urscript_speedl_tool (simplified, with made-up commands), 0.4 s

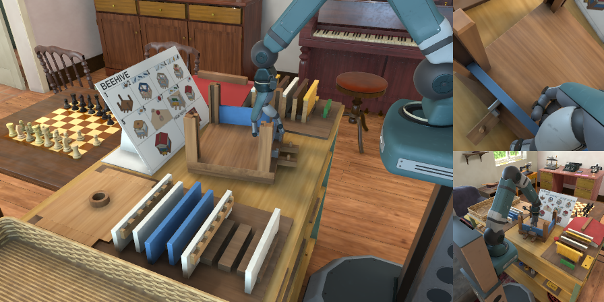R 157 512 935, 66 74 -14, -73 67 14, 20, tips 17 36 125, 23 69 95, 5 73 100. Base. Camera 611, 0 53 85, 100 0 0

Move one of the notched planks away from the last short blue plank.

speedl(in_tool([-0.001, -0.011, -0.014, 0.00, 0.00, 0.00]), a=5)
rq_move(209)
set_thumb([-0.002, 0.002, -0.002])
set_index([0.000, 0.000, 0.000])
set_middle([0.000, 0.000, 0.000])
set_base([0.000, 0.000, 0.000])
